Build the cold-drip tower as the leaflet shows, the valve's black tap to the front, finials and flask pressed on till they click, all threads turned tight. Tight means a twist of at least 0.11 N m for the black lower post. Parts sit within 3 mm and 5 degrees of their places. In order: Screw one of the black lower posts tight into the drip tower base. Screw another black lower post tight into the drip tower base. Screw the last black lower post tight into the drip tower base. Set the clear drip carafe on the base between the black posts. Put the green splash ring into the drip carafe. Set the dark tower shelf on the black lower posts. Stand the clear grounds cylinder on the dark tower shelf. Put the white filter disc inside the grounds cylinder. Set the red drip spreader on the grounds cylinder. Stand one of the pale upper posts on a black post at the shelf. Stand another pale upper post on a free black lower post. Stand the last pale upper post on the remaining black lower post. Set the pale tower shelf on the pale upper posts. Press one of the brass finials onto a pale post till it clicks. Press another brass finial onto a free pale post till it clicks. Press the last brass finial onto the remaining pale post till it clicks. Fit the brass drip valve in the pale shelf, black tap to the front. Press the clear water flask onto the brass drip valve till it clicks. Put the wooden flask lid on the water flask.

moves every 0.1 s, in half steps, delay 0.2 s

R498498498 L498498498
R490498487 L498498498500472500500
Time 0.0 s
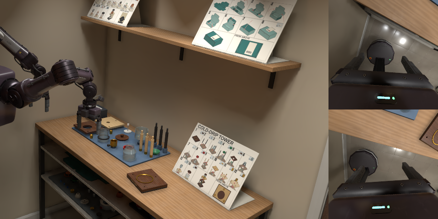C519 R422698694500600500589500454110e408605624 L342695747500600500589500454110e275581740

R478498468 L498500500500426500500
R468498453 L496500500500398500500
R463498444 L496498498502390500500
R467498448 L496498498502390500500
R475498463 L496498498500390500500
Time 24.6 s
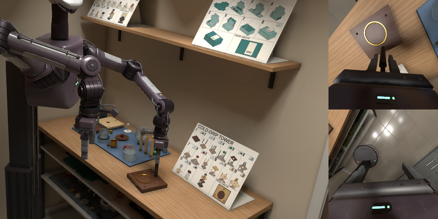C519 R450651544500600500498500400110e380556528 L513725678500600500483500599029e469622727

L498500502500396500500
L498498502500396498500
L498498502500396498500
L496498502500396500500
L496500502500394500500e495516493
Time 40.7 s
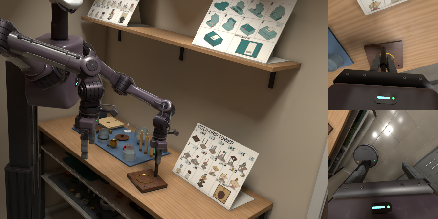C519 R450651544500600500498500400110e380556528 L514726678500600501530501405017e458642724

hold
L496500502500500500500
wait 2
L496500502500544500500
L496500502500588500500e517480504
L496500502500604500500
L496500502500606500500
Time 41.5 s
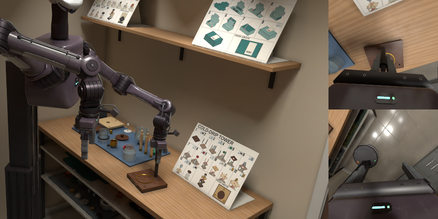C519 R450651544500600500498500400110e380556528 L514726678500600500508500400016e459640725

L496500502500604500500
L497500504500604500500
L497500504502604500500
L497500504502604500500
L497500504502606500500
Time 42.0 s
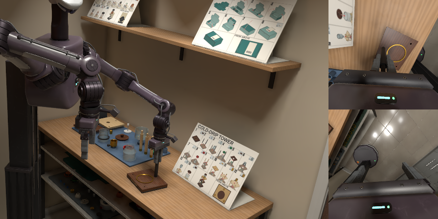C519 R450651543500600500498500400110e380556528 L513726677500600500420500439016e462635727

L498500504502606500500
L498500504502604500500e517474494
L498500504502604500500
L499500506502604500500
L498500504502606500500
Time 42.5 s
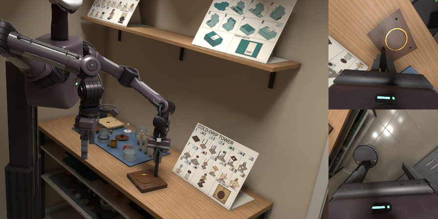C519 R449651544500600500498500400110e380556528 L513726677500600500406500534016e466629727

L500500504502606500500
L500500504502604500500
L500500504502604500500
L500500504500604498500
L500500502500604498500e515472488
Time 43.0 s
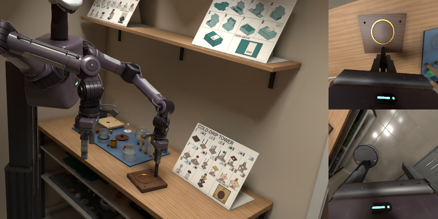C519 R449651544500600500498500400110e380556528 L513726677499600500468500595016e468624727

L500500502502606500500
L500500502500606498500
L500500502500604500500
L500500500500606500500
L498502500500606498500
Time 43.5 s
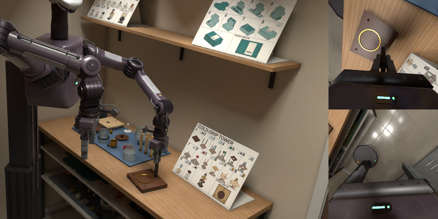C519 R450651544500600500498500400110e380556528 L513726678499600500562500578016e471617725

L498502500500604500500
L498502500500604500500
L498502500500606500500
L496502500500598500513
L496502500500562500500
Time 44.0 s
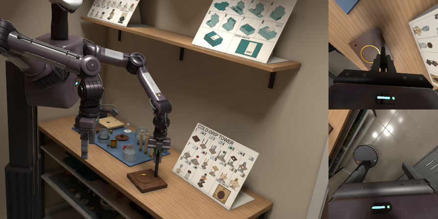C519 R450651544500600500498500400110e380556528 L514726678500600500598500480016e474608720

L496502500500524500500
L496502500500506500500
hold
hold
hold
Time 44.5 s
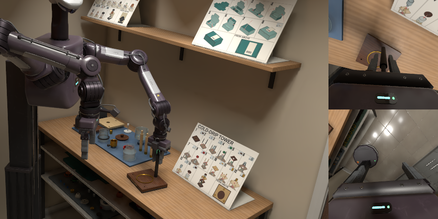C519 R450651544500600500498500400110e380556528 L514726678500600500583500444029e475606719

hold
L498498500500456500500
L498498500500410500500
L498498502500396500500
L498498504500396498500
L498500502500396498500
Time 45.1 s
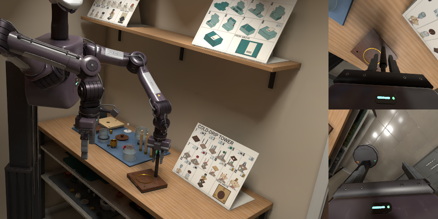C519 R450651543500600500498500400110e380556528 L514726678500600501599501485029e474609720

L498500502500396500500
L498498502500396500500
L498498502500394498500e493520507
L498500500500396498500
L498498500500396500500
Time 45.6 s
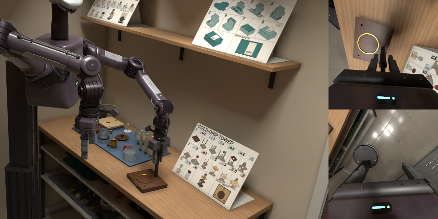C519 R450651544500600500498500400110e380556528 L514726678500600501559500581029e471618725

L496498502500394500500
L496500502500394498500
L498500502500396498500
L498498502500396500500
L498498502500396500500
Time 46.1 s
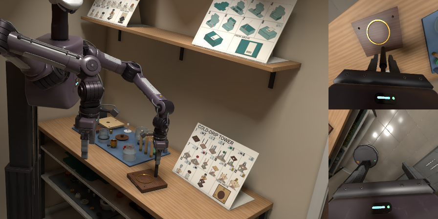C519 R450651544500600500498500400110e380556528 L513726678500600500473500596029e469623726

L498500500500396500500
L498500502500396500500
L498498502500396498500
L498498502500394498500
L496500502500394500500e491516495
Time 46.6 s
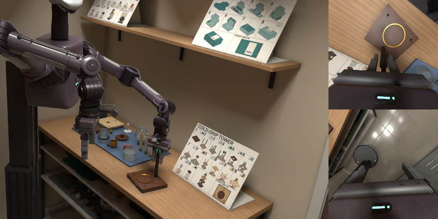C519 R450651544500600500498500400110e380556528 L514726678500600501402500521029e465631727

L496500500500396500500
L498498500500396498500
L498498502500396500500
L498498502498396500500
L498500500498394498500
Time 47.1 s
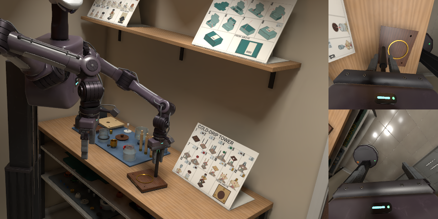C519 R450651544500600500498500400110e380556528 L513726678500600501423500436029e462635726

L498500502500394498500
L498498502500396500500
L498498502500404500471
L498500502500438500500e499504494
L498500502500474500500
